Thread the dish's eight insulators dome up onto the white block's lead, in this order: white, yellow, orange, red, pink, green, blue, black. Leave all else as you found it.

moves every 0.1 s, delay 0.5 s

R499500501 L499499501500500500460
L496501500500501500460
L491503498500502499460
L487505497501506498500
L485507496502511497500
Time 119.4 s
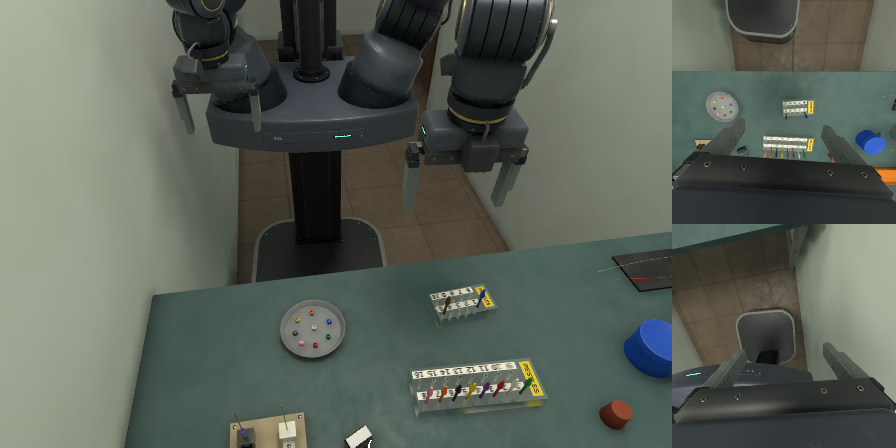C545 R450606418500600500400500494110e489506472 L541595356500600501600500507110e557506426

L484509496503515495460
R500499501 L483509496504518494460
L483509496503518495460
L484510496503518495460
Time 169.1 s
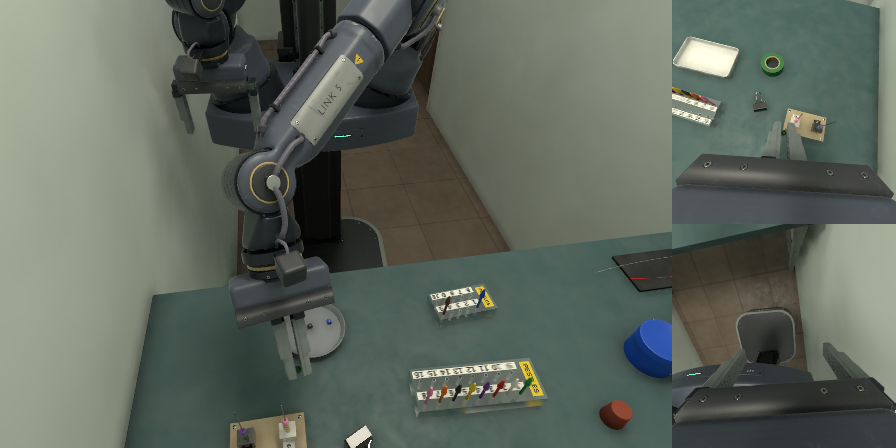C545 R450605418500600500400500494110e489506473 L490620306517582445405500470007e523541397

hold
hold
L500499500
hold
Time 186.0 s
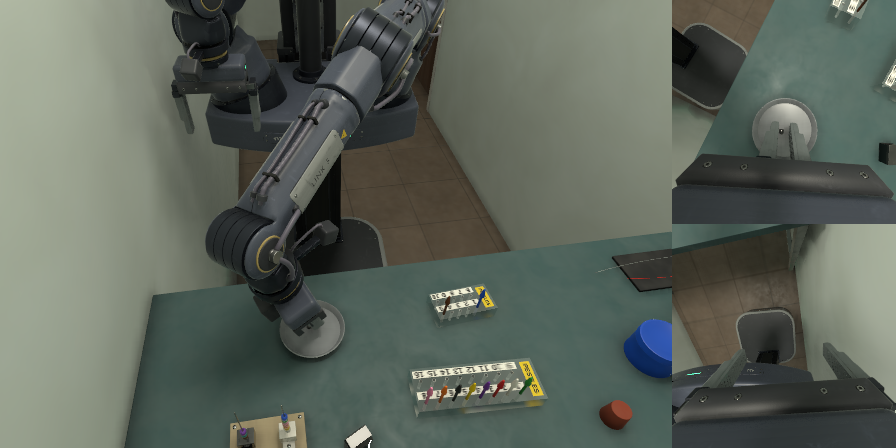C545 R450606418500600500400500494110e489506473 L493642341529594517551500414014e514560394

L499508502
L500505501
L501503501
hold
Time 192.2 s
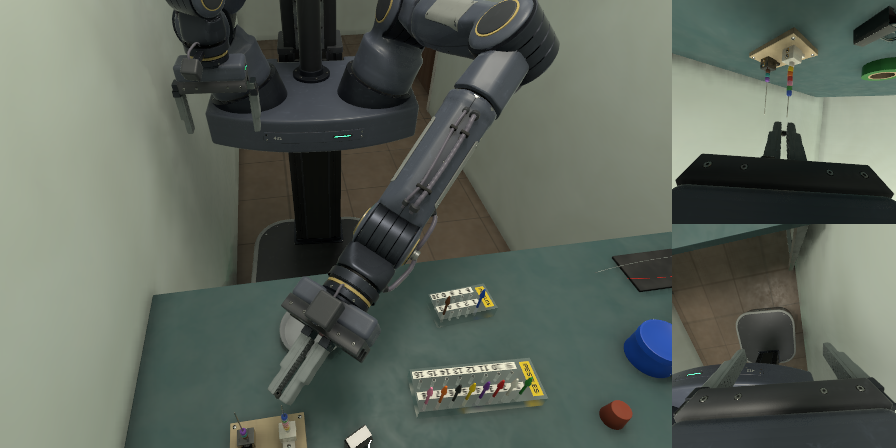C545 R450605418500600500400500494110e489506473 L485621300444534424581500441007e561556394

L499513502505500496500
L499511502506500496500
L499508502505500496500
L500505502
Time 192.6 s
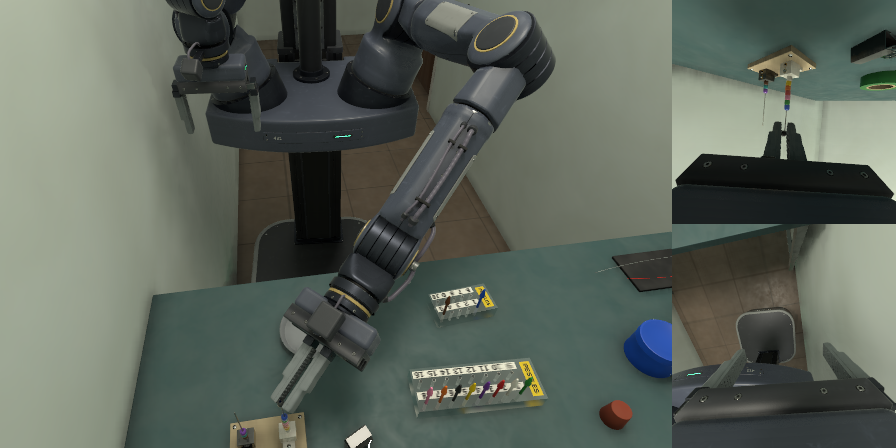C545 R450605418500600500400500494110e489506473 L486625300444534424581500441007e561561393

L500501502502500499500
L500500502501500500500
L499499502
L499499502500500500507
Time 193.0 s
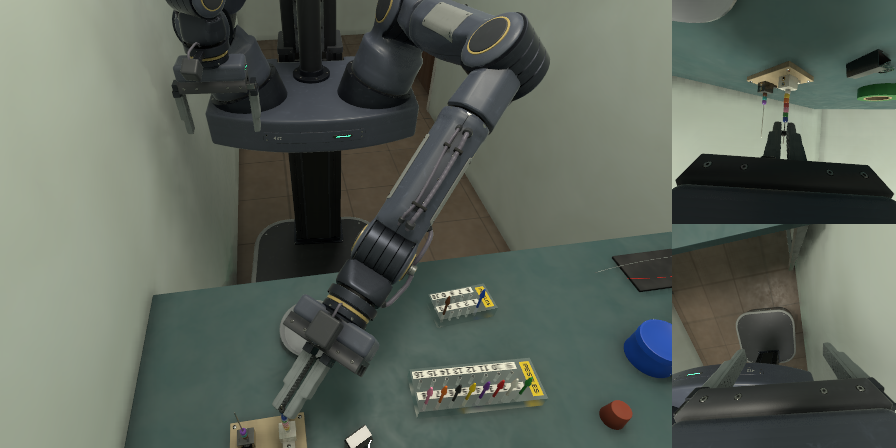C545 R450606418500600500400500494110e489506473 L486630300446541427581500441007e559561393

hold
hold
hold
hold
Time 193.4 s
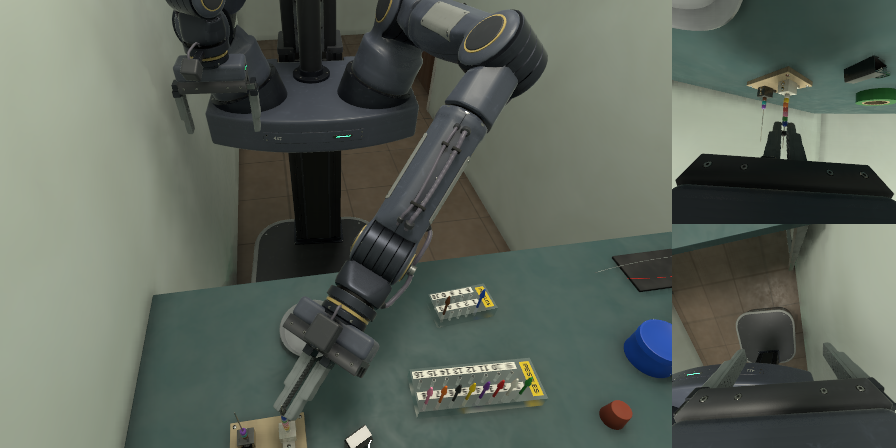C545 R450606418500600500400500494110e489506473 L486631300447544427581500441007e558560393

hold
hold
hold
hold
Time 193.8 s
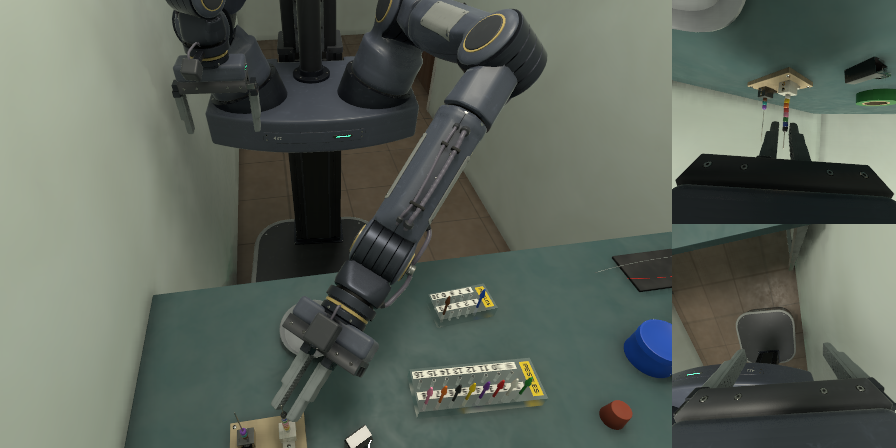C545 R450605418500600500400500494110e489506473 L486631300447544428581500441014e558560393

L501493502500500500526
L503486505
L509478515
L515474523
L517474525
L514478521
L509483513
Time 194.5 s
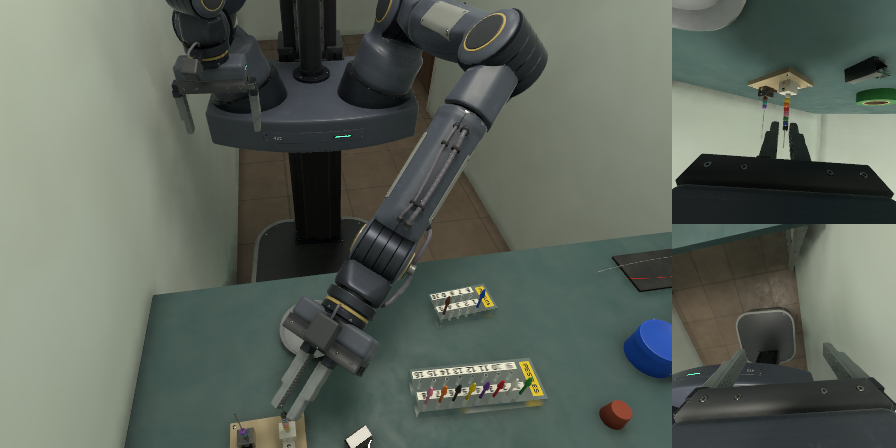C545 R450606418500600500400500494110e489506473 L486630300447544428581500441014e558559393

L504489506
L500494503
hold
hold
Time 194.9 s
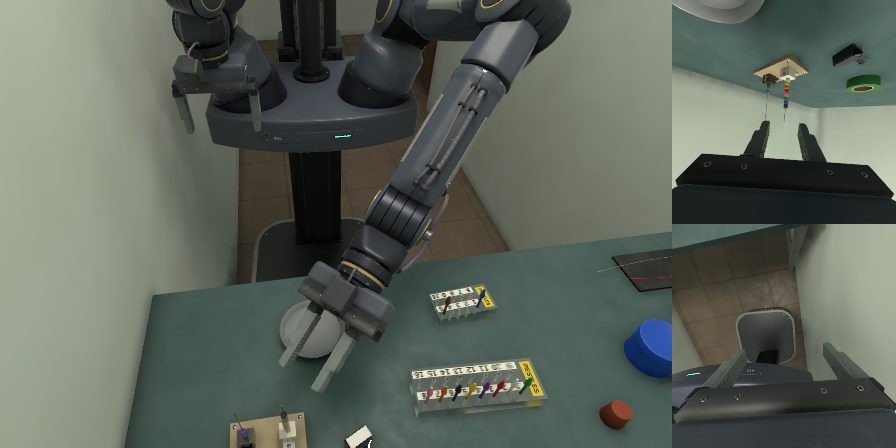C545 R450605418500600500400500494110e489506473 L491620308447544427581500441040e563546398

hold
hold
hold
hold
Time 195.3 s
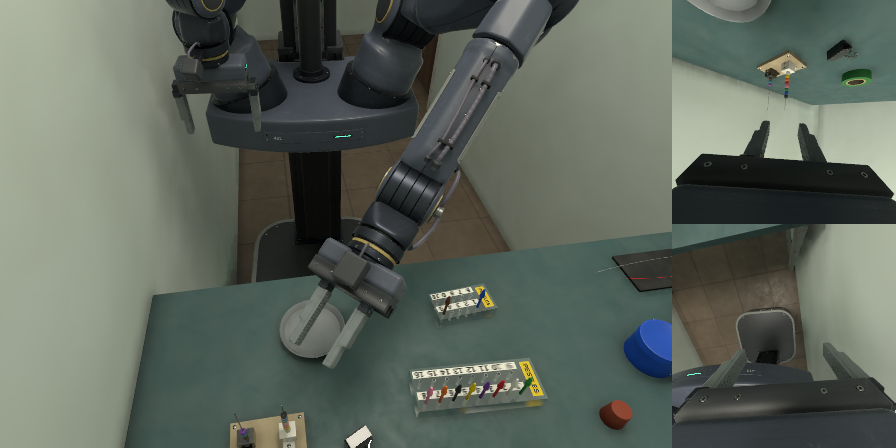C545 R450605418500600500400500494110e489506473 L494615311447544428581500441040e565540401

hold
hold
hold
hold
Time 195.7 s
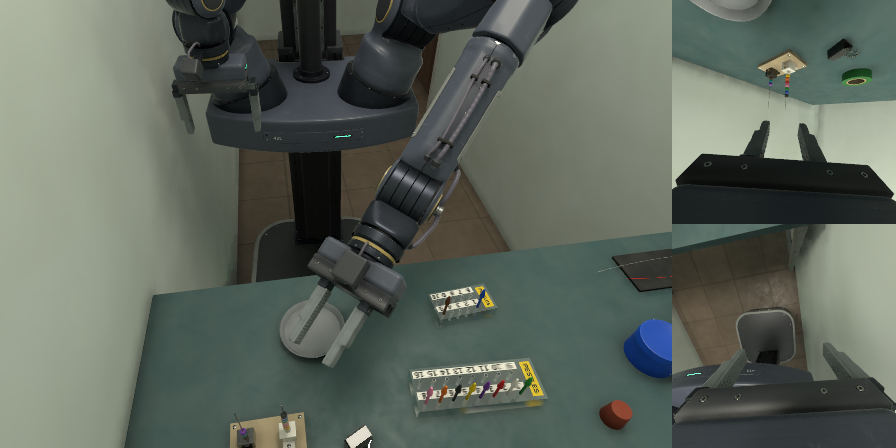C545 R450605418500600500400500494110e489506473 L494615311447544428581500441040e565540401

hold
hold
hold
hold
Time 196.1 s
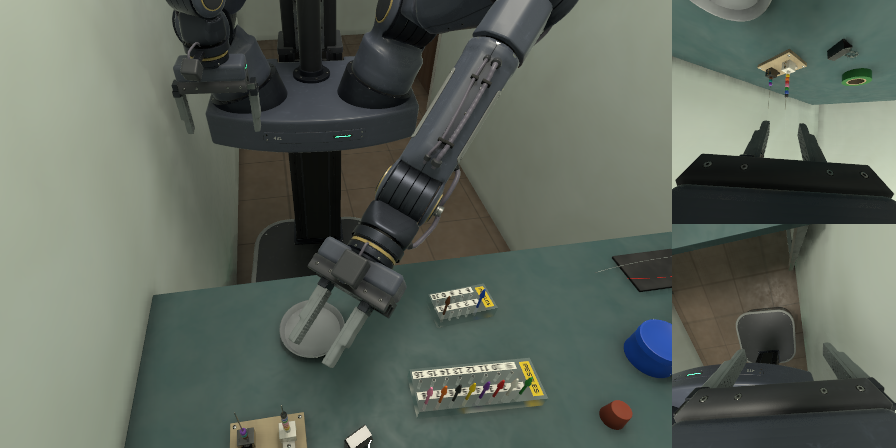C545 R450605418500600500400500494110e489506473 L494615311447544428581500441040e565540401

done
